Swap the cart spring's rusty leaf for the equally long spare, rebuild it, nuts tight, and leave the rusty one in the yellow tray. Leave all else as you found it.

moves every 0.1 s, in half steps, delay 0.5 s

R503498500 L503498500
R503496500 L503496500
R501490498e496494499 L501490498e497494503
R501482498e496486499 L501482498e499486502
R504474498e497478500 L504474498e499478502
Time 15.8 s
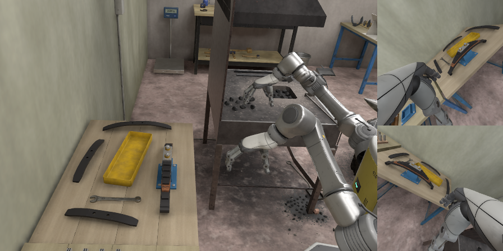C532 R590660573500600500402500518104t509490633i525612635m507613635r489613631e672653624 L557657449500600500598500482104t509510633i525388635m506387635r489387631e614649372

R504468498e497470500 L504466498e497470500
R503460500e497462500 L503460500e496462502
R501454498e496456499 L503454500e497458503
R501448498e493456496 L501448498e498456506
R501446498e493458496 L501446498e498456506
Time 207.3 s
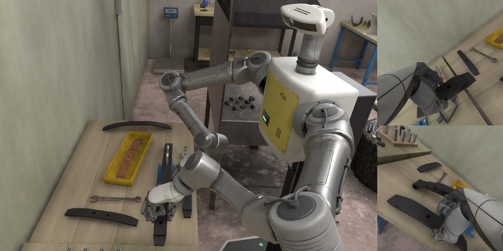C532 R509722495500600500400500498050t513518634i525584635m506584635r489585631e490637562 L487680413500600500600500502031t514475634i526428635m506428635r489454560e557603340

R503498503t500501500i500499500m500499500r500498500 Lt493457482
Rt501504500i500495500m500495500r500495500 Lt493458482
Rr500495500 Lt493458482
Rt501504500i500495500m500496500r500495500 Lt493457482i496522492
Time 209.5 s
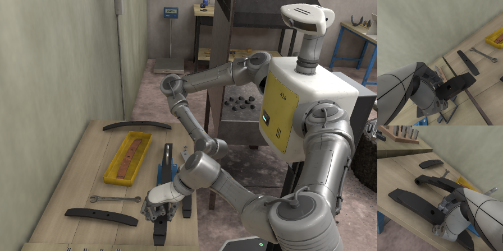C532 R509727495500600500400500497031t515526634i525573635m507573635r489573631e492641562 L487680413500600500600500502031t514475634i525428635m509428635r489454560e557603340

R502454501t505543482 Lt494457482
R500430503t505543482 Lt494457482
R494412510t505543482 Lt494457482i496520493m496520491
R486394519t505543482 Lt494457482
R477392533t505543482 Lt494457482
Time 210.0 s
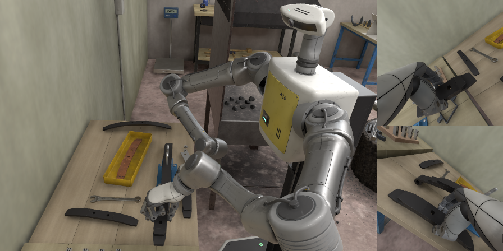C532 R509727495500600500400500497031t515526634i525573635m507573635r489573631e492641563 L487681413500600500600500502031t514475634i525428635m509428635r489454560e557603340

R467400540t505543482 Lt494457483m498521490
R459410549500502500500t505543482 Lt494457482i497521492
R455416554t505543482 Lt494457482
R453430560t505543482 Lt494457482
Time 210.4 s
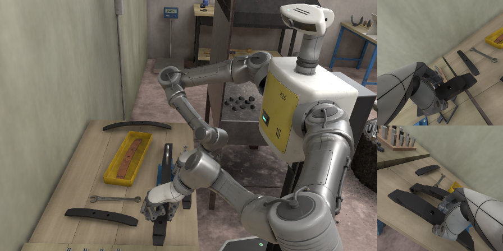C532 R507713497500600500400500497031t515526634i525573635m507573635r489573631e489633564 L487680413500600500600500502031t514475634i527429635m508428635r489454560e557603340

R450446560t505543482 Lt494457482
R455466554t505543482 Lt494457482
R463484545t504543482 Lt494457482
R476502530t504543482 Lt494457482
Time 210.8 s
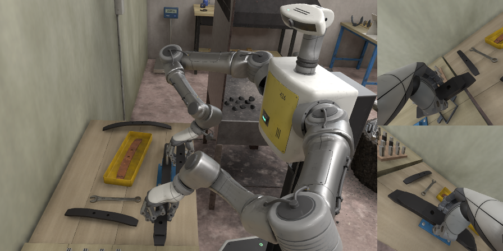C532 R499693506500600500400500498031t515526634i525573635m507573635r489573631e489613576 L487681413500600500600500502031t514475634i526428635m506428635r489454560e557603340

R488512516t504543482 Lt494457482
R498514506t504543482 Lt494457482
R502510501t504543482 Lt494457482
R504502498t504543482 Lt494457482
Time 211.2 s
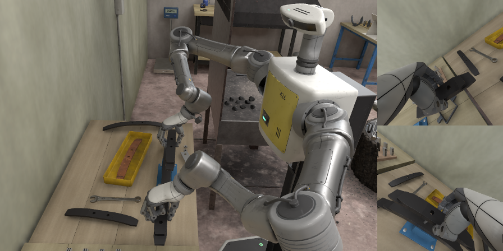C532 R489685517500600500400500498031t515526634i525573635m507573635r489573631e498597594 L487680413500600500600500502031t514475634i526428635m506428635r489454560e557603340

Rt504543482 Lt494457482
Rt504543482 Lt494457482
Rt504543482 Lt494457482
Rt504543482 Lt494457482
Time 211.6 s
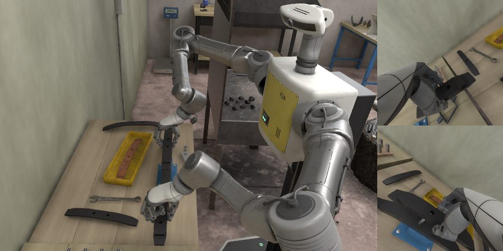C532 R486689521500600500400500498031t515526634i525573635m507573635r489573631e502597598 L487680413500600500600500502031t514475634i526428635m506428635r489454560e557603340

Rt504543482 Lt494457482
Rt504543482 Lt494457482
Rt504543482 Lt493457482
Rt504543482 Lt493457482
R503498500t504543482 Lt493457482
R503506500t504543482 Lt493457482
R503508500t504543482 Lt493457482
R502504501t504543482 Lt493457482
R503500500t504543482 Lt493457482
R504498501t504543482 Lt493457482
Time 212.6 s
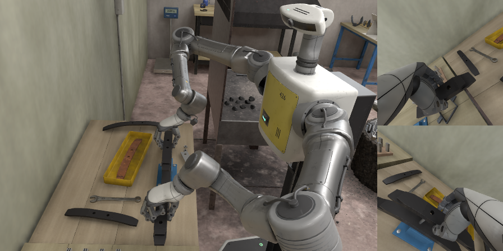C532 R486689520500600500400500498031t515526634i525573635m507573635r489573631e501598598 L487680413500600500600500502031t514475634i526428635m506428635r489454560e557603340

R504496501t504543482 Lt493457482
Rt504543482 Lt493457482
R503492500t504543482 Lt493457482
Rt504543482 Lt493457482
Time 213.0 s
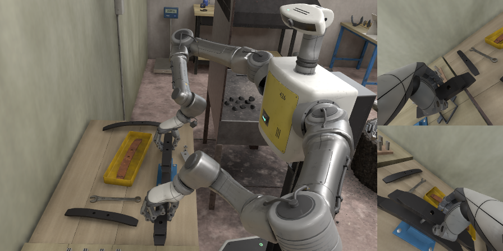C532 R486692520500600500400500498031t515526634i525573635m507573635r489573631e501601598 L487680413500600500600500502031t514475634i526428635m506428635r489454560e557603340

R503494500t504543482 Lt493457482
R503500500t504543482 Lt493457482
R504506501t504543482 Lt493457482
R504508501t504543482 Lt493457482
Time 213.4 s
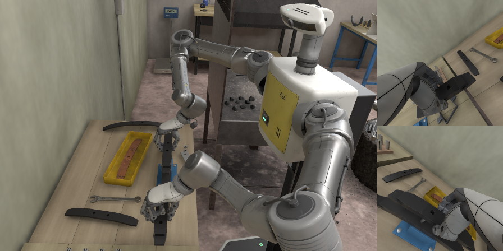C532 R486693521500600500400500498031t515526634i525573635m507573635r489573631e501601597 L487680413500600500600500502031t514475634i526428635m506428635r489454560e557603340

R503508500t504543482 Lt493457482
R503502500t504543482 Lt493457482
Rt504543482 Lt493457482
Rt504543482 Lt493457482
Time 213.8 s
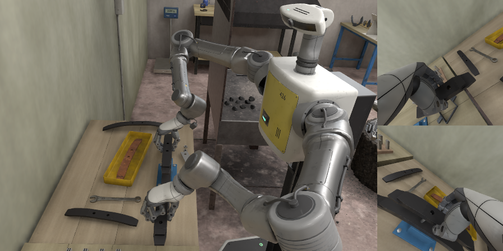C532 R486694520500600500400500498031t515526634i525573635m507573635r489573631e501602597 L487680413500600500600500502031t514475634i526428635m506428635r489454560e557603340

Rt504543482 Lt493457482
Rt504543482 Lt493457482
R503498500t504543482 Lt493457482
R503506500t504543482 Lt493457482
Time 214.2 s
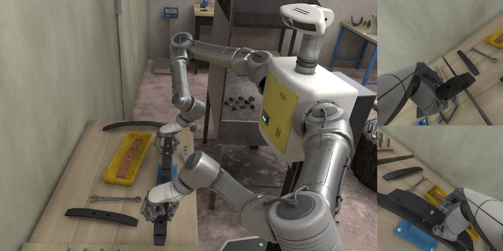C532 R486697520500600500400500498031t515526634i525573635m507573635r489573631e500604597 L487680413500600500600500502031t514475634i526428635m506428635r489454560e557603340

R504512501t504543482 Lt493457482
R504512501t504543482 Lt493457482
R503512500t504543482 Lt493457482
R503512500t504543482 Lt493457482
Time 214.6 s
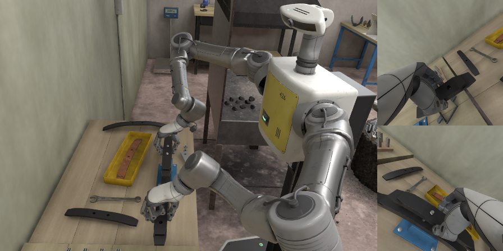C532 R486697520500600500400500498031t515526634i525573635m507573635r489573631e500604597 L487680413500600500600500502031t514475634i526428635m506428635r489454560e557603340

R504512501t504543482 Lt493457482
R504510501t504543482 Lt493457482
R503508500t504543482 Lt493457482
R503506500t504543482 Lt493457482
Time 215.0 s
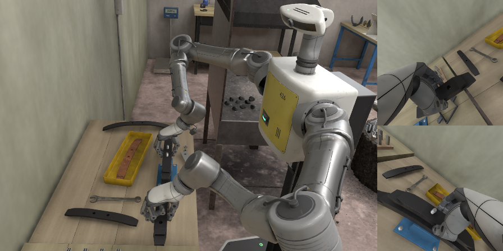C532 R486701520500600500400500498031t515526634i525573635m507573635r489573631e500607596 L487680413500600500600500502031t514475634i526428635m506428635r489454560e557603340

Rt504543482 Lt493457482
Rt504543482 Lt493457482
Rt504543482 Lt493457482
Rt504543482 Lt493457482
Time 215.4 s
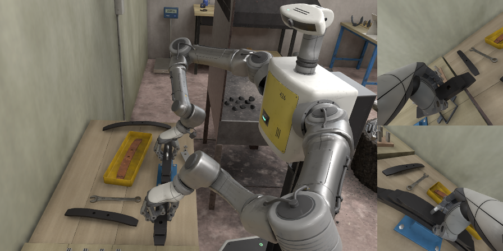C532 R486705520500600500400500498031t515526634i525573635m507573635r489573631e500610596 L487680413500600500600500502031t514475634i526428635m506428635r489454560e557603340

R503502500t502533489i498482495m499490497r500495499 Lt493457482
Rt500512498i499494499m500497499r500498500 Lt493457482
Rt500499500i500501500m500501500r500501500 Lt493457482
Lt493457482
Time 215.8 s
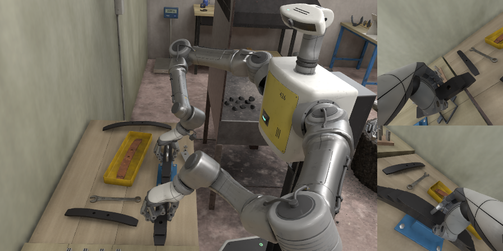C532 R486707520500600500400500498031t515526634i525573635m507573635r489573631e500612595 L487680413500600500600500502031t514475634i526428635m506428635r489454560e557603340

Ri500501500m500501500r500501500 Lt493457482
Rt500500499i500501500m500501500r500501500 Lt493457482
Rt500498500i500503500m500503500r500503500 Lt493457482
Rt499494500i500507500m500507500r500506500 Lt493457482
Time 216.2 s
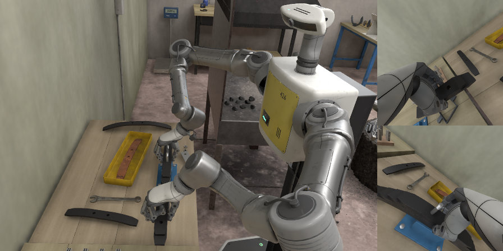C532 R486707520500600500400500498033t514525634i525573635m506574635r489574632e499612595 L487680413500600500600500502031t514475634i526428635m506428635r489454560e557603340

Rt499492500i500510500m500509500r500509500 Lt493457482
Rt499495500i500507500m500506500r500507500 Lt493457482
Rt500499500i500503500 Lt493457482
Ri500499500 Lt493457482
Ri500499500 Lt493457482
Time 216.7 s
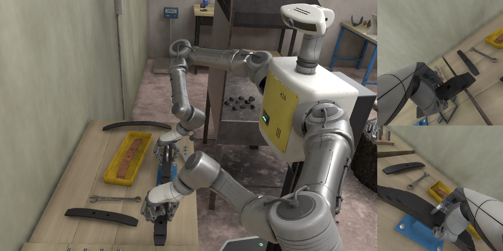C532 R486707520500600500400500498037t514523634i525576635m507576635r489576632e499612595 L487681413500600500600500502031t514475634i526428635m506428635r489454560e557604340

Lt493457482
Lt493457482
L502494510t493457482
R503496503 L503494521t493457482
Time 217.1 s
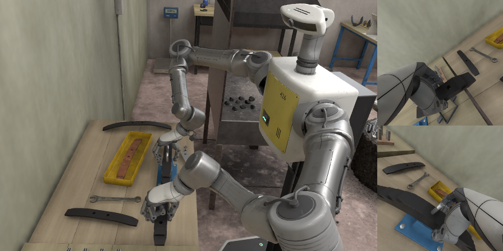C532 R486707520500600500400500498051t513517634i525584635m507584635r489584631e499612595 L487680413500600500600500502031t514475634i526428635m506428635r489454560e557603340

R503488503 L501496541t493457482
R502476501 L501496559t493457482
R502456501 L503496582t493457482e429520547
R503438503 L502496595t493457482e419520559
R503428508e509442514 L503498603t493457482e418524566
R504430520 L503498603t493457482e421528575
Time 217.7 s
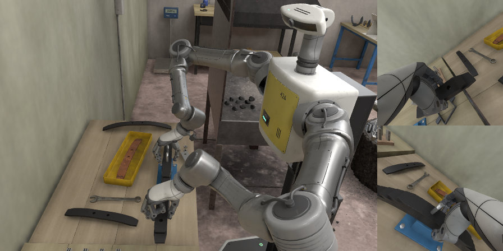C532 R486707520500600500400500498050t513517634i525584635m507584635r489584631e500612595 L487681416500600500600500502031t514475634i526428635m506428635r489454560e555604341

R507448538 L501496605t493457482e422524586
R511474560 L504500605t493457482e429526587
R513492583 L503498606t493457482e434522594
R514504597 L502496608t493457482e440516596
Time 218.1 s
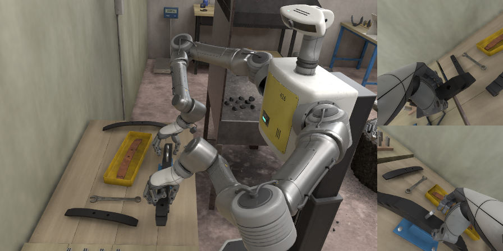C532 R486697521500600500400500498050t513517634i525584635m507584635r489584631e500606597 L487681434500600500600500502031t514475634i526428635m506428635r489454560e541609349

R515510601 L503498606501498498500t493457482e446512601
R514510603 L503498603t493457482e454514601
R514510603 L501498602t493457482e463516600
R515508601 L502496600t493457482e470514601
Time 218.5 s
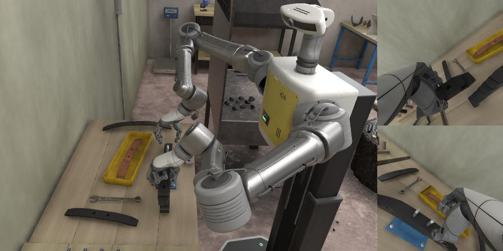C532 R487688531500600500400500498050t513518634i525584635m507584635r489584631e508595605 L487682456500600500600500502031t514475634i526428635m506428635r489454560e525615367

R515508601 L502496600t493457482e476512601
R514510600 L502498600t493457482e481510603
R513508588 L501498599t493457482e487506600
R511506573 L502496595t493457482e494506595
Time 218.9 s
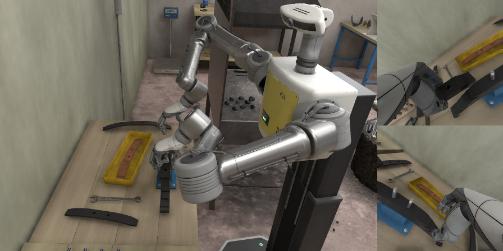C532 R489690553500600500400500498050t513517634i525584635m507584635r489584631e528588621 L486683479501600500600499503031t514475634i526428635m506428635r489454560e513619389

R508502549 L501500581t493457482e499506584
R505500528 L501502562t493457482e502504565
R504498511 L503508540t493457482
L502512523t493457482
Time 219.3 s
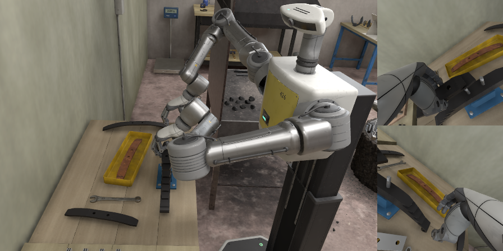C532 R492693575500600500400500498050t513517634i525584635m507584635r489584631e549582629 L486684502501600499600499503031t514475634i526428635m506428635r489454560e507622411

L502514507t493457482
L502510501t493457482
Lt493457482
Lt493457482
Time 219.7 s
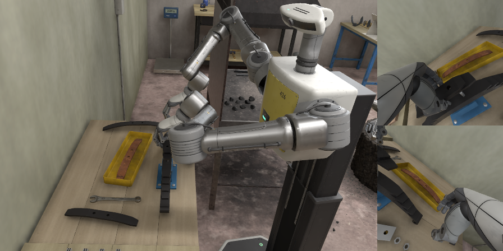C532 R493694585500600500400500498050t513518634i525584635m507584635r489584631e557580631 L486685519501600499600499503031t514475634i526428635m506428635r489454560e506623429

Lt493457482
R504498498 Lt493457482
Lt493457482
Lt493457482
